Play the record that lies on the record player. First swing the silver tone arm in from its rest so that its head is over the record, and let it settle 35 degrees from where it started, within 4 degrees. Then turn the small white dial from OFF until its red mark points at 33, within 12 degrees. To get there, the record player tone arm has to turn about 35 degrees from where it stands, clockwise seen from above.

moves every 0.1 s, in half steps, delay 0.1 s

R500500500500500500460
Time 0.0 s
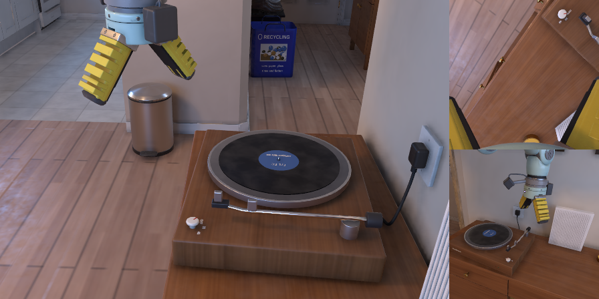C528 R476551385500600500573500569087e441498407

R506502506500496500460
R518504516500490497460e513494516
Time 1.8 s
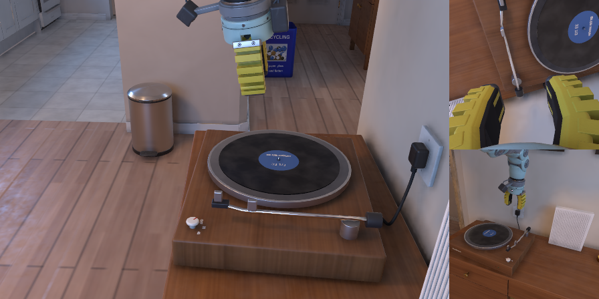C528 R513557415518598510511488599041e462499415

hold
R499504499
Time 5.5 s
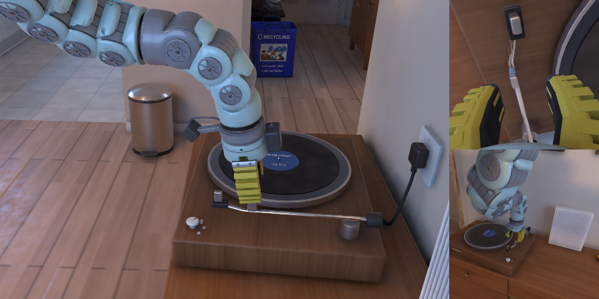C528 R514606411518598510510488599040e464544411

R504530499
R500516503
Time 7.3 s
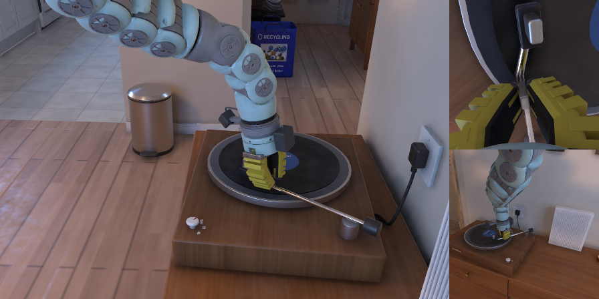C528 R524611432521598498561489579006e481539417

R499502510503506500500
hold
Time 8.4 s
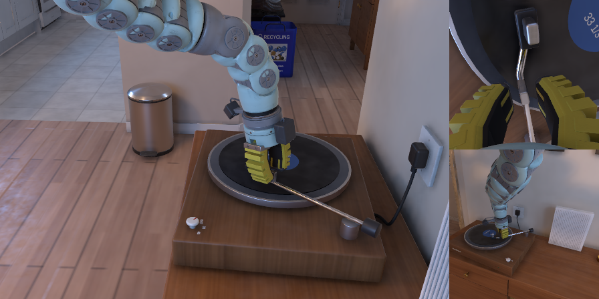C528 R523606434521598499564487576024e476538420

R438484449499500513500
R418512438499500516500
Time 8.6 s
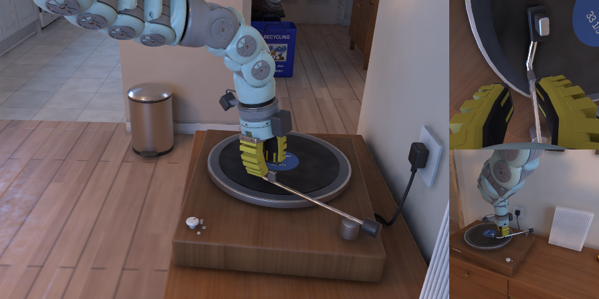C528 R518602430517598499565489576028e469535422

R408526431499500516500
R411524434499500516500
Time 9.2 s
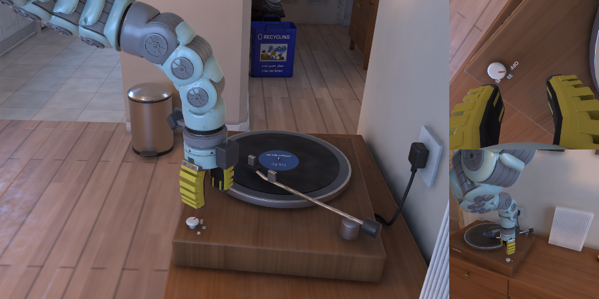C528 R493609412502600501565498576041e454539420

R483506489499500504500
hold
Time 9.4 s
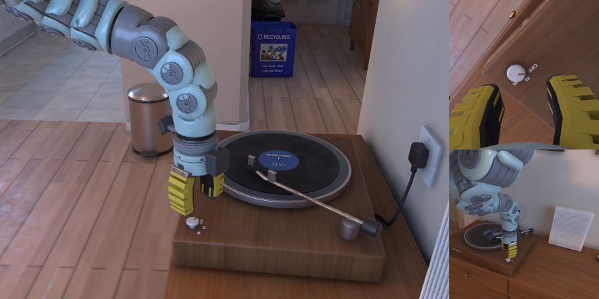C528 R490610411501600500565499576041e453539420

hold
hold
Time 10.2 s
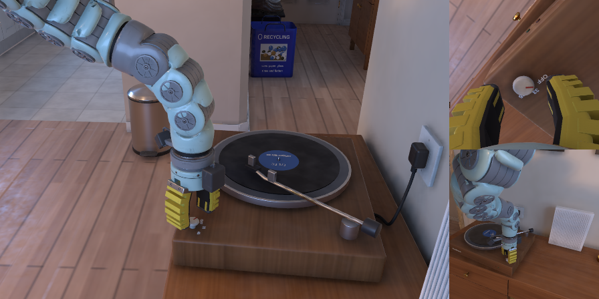C528 R489618410500600500565500576041e454544417

R500510500
hold
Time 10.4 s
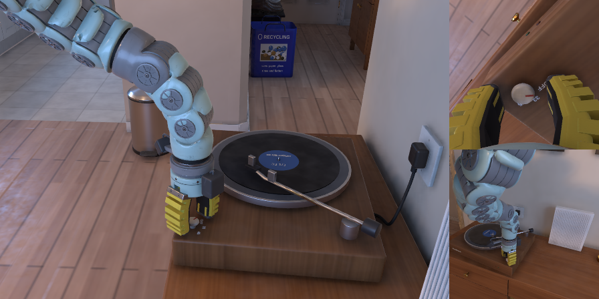C528 R489620410500600500565500576041e454545416

R501500501
hold
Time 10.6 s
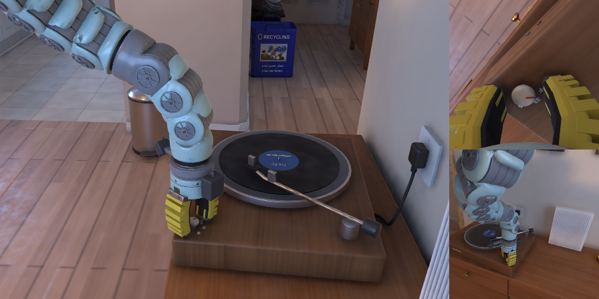C528 R489620410500600500565500576028e454545416

hold
hold
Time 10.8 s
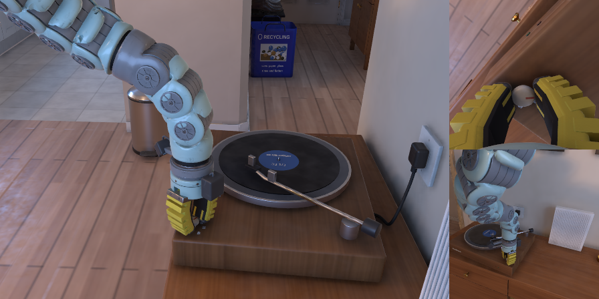C528 R489620410500600500565500576017e454545416

hold
R501500501500526500500
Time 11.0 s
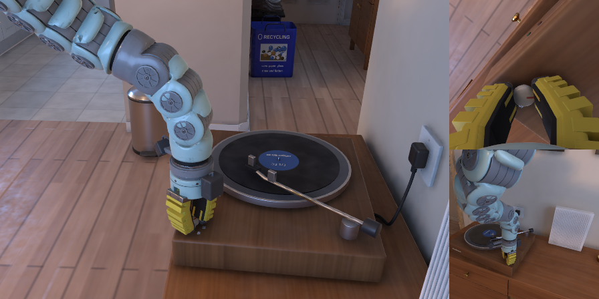C528 R489620410500600500565500576016e454545417

R501500501500556500496
R501500501500582500505
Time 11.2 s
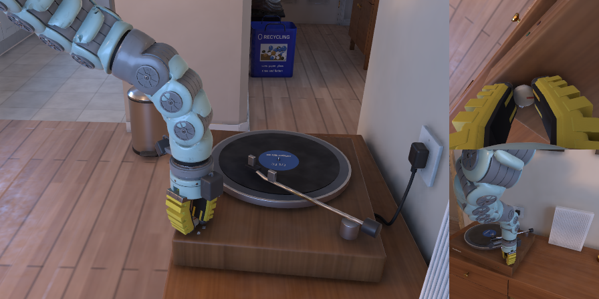C528 R489620410500600500574500567016e455544417

R501500501500594500500
R501500501500588500500
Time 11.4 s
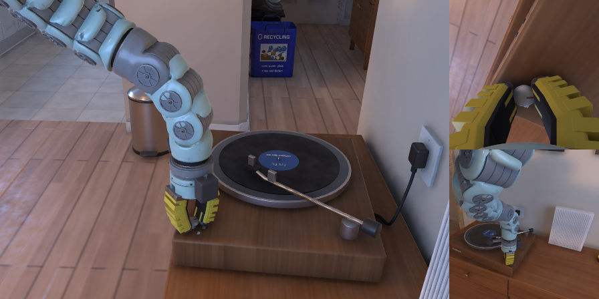C528 R489620410500600500591500541016e456543419

R503500503500572500500
R503500503500542500500
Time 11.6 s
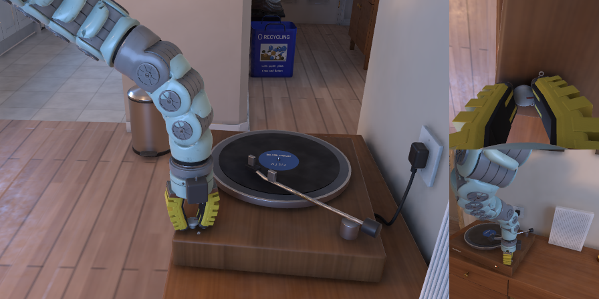C528 R489620410500600500599500512016e457542420

R503500503500516500500
hold
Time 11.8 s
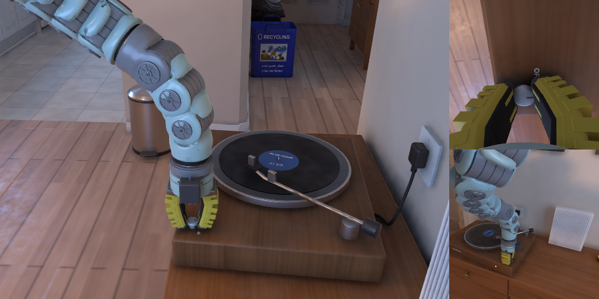C528 R489620410500600500600500500016e457542420

hold
hold
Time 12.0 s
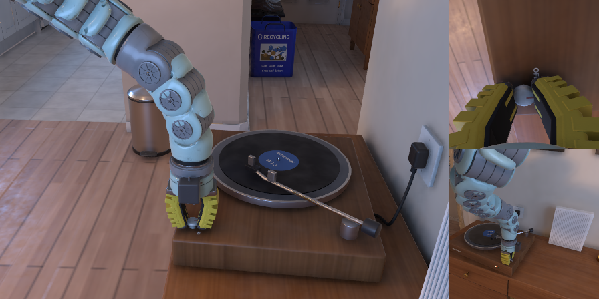C528 R489620410500600499600500499016e457542420

hold
hold
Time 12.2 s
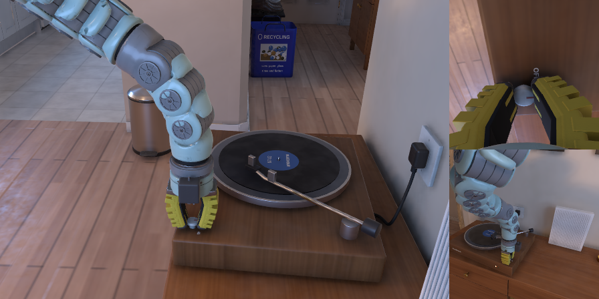C528 R489620410500600499600500499016e457542420

hold
hold
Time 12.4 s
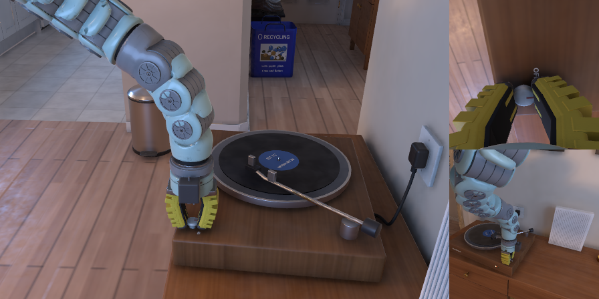C528 R489620410500600499600500499016e457542420

R503502503501500499513
hold
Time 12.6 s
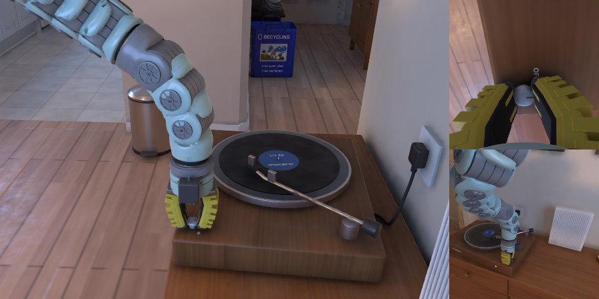C528 R489620410500600499600500499016e457542420

hold
hold
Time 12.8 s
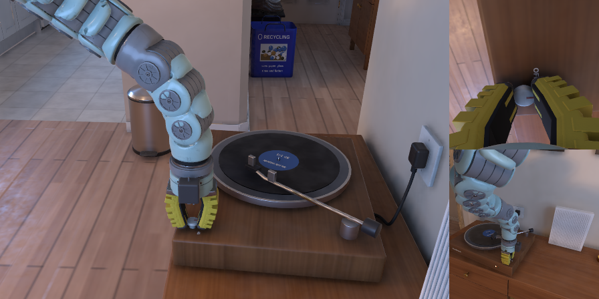C528 R489620410500600500600500499016e457542420

R500500500
hold
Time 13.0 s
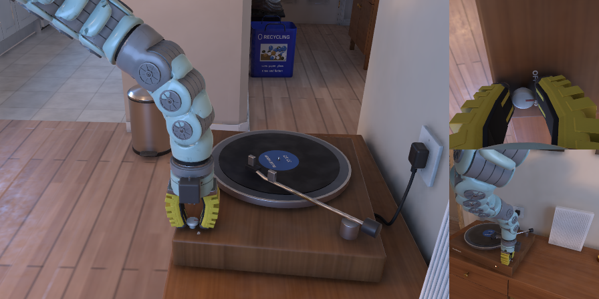C528 R490620410500600500600500499028e457542420

R500496500500500500540
R501482499500500500540
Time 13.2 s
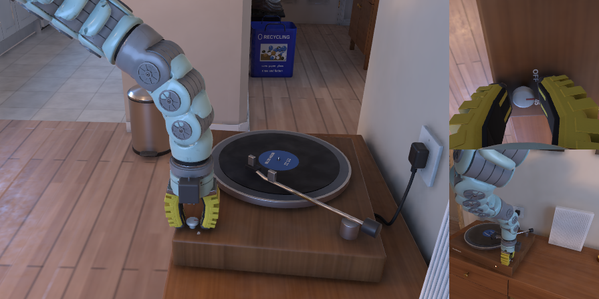C528 R489620410500600500600500499032e457541420

R501462499500500500540
R500440497499498501540
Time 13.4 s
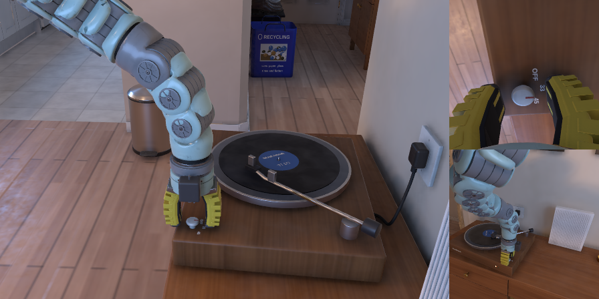C528 R490617410501600500600499499049e457539421

R497426497499498501534e484458516
R496424496499500501500e479468507
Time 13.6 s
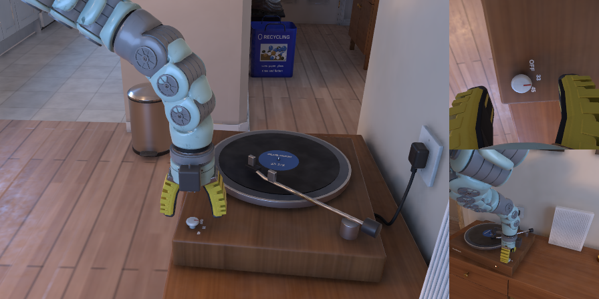C528 R490612410501600500600499499062e456536422

R497430497e479476501
R500448503e484488499
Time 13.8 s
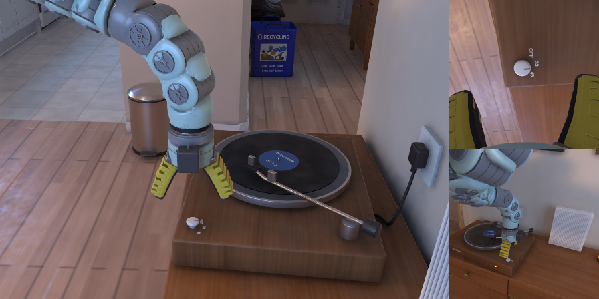C528 R489603409501600500600499499078e454532423

R501466501e490498496
R500482500e496504496
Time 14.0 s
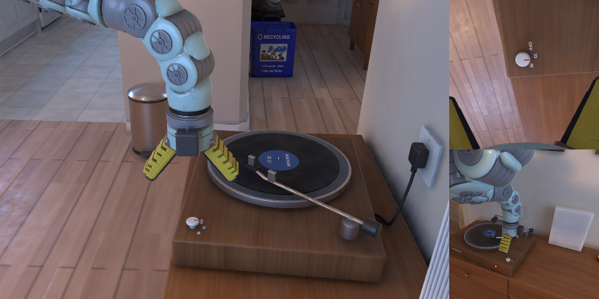C528 R489597410501600500600499499087e452530423

hold
R499500501
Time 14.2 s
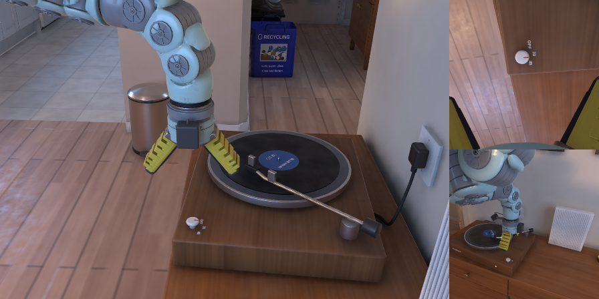C528 R489595410501600500600499499087e451531423

hold
hold
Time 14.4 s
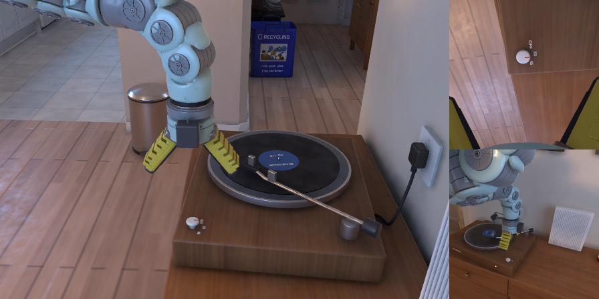C528 R489595410500600500600500499087e451531423

hold
hold
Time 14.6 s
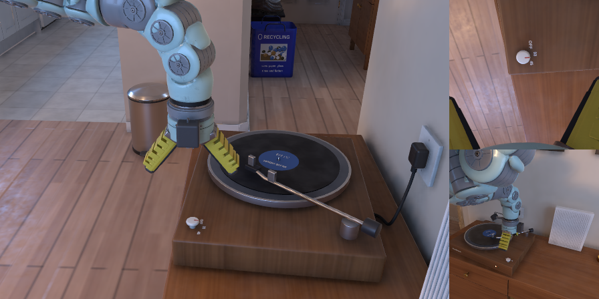C528 R489595410500600500600500499087e451531423

hold
hold
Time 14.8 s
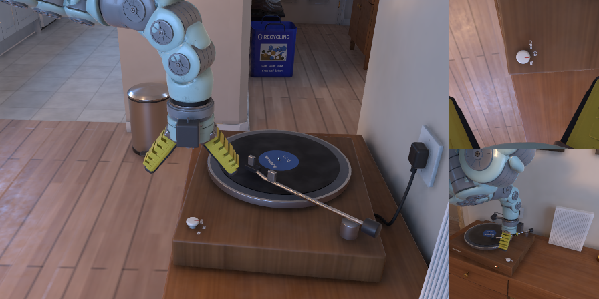C528 R489595410500600500600500499087e451531423

hold
hold
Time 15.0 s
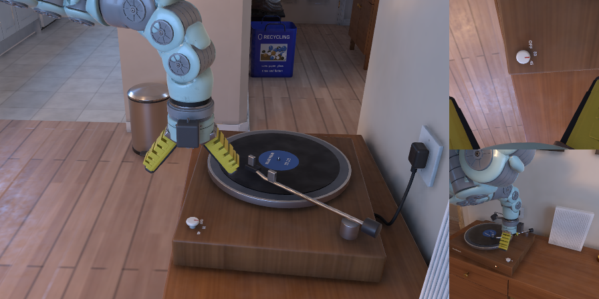C528 R489595410500600500600500499087e451531423

hold
hold
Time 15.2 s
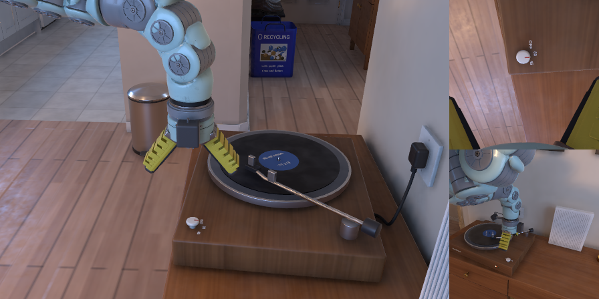C528 R489595410500600500600500499087e451531423

hold
hold
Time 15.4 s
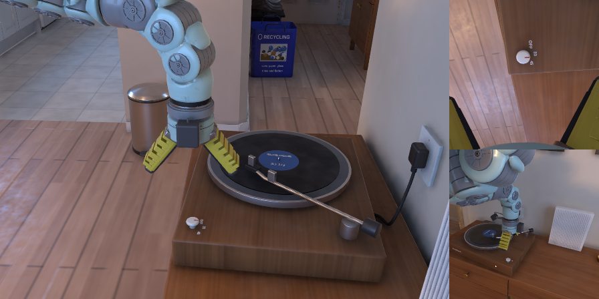C528 R489595410500600500600500499087e451531423

hold
hold
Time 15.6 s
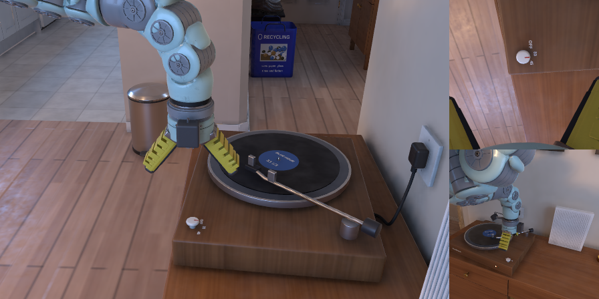C528 R489595410500600500600500499087e451531423

hold
hold
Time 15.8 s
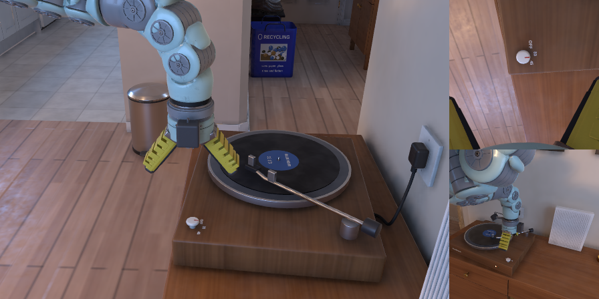C528 R489595410500600500600500499087e451531423

hold
hold
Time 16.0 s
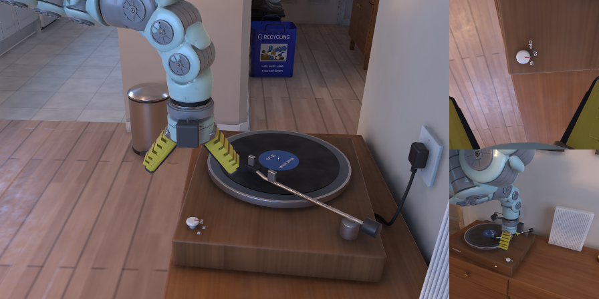C528 R489595410500600500600500499087e451531423

hold
hold
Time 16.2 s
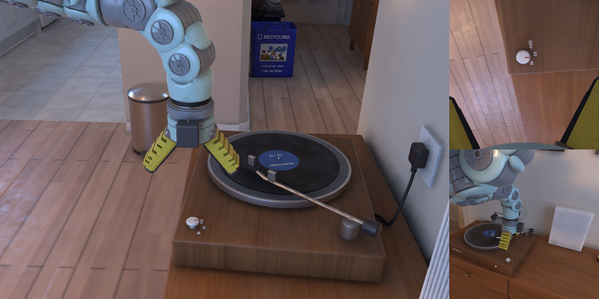C528 R489595410500600500600500499087e451531423

hold
hold
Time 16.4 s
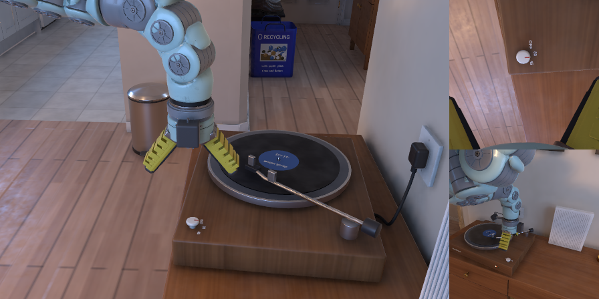C528 R489595410500600500600500499087e451531423

hold
hold
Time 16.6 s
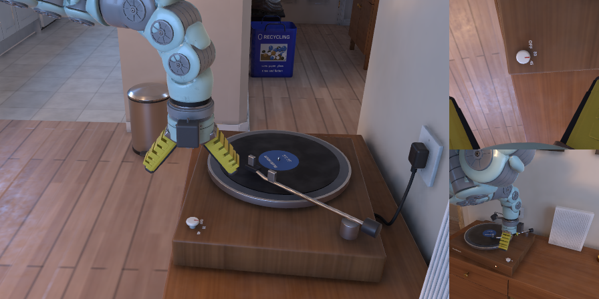C528 R489595410500600500600500499087e451531423

hold
hold
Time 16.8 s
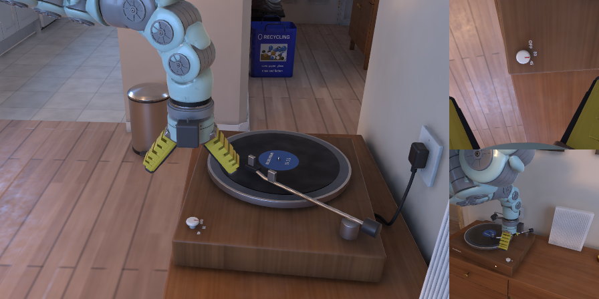C528 R489595410500600500600500499087e451531423

hold
hold
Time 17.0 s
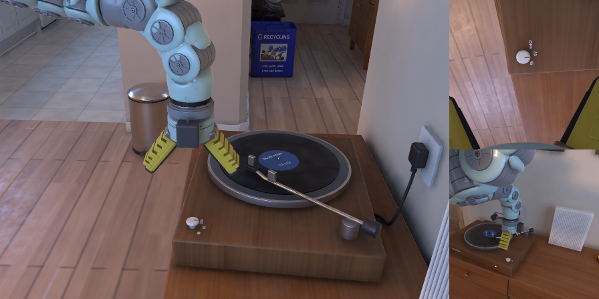C528 R489595410500600500600500499087e451531423

hold
hold
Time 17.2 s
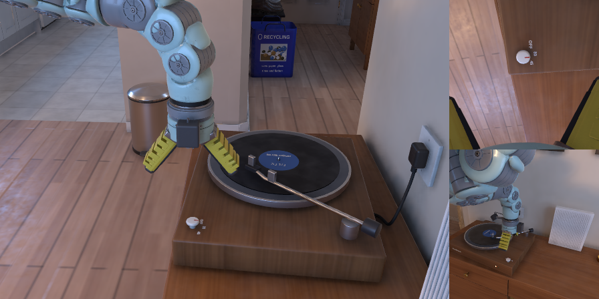C528 R489595410500600500600500499087e451531423

hold
hold
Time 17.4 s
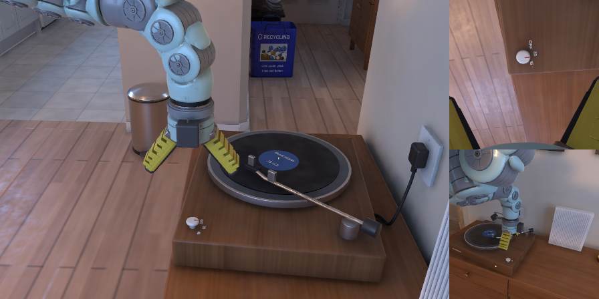C528 R489595410500600500600500499087e451531423

hold
hold
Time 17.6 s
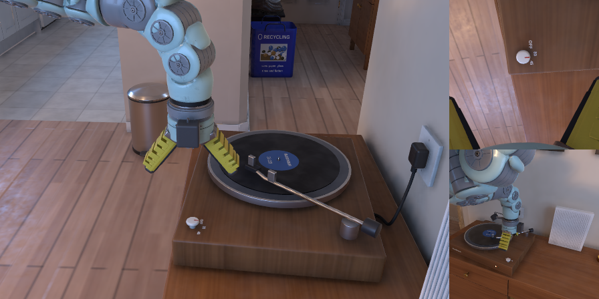C528 R489595410500600500600500499087e451531423

done
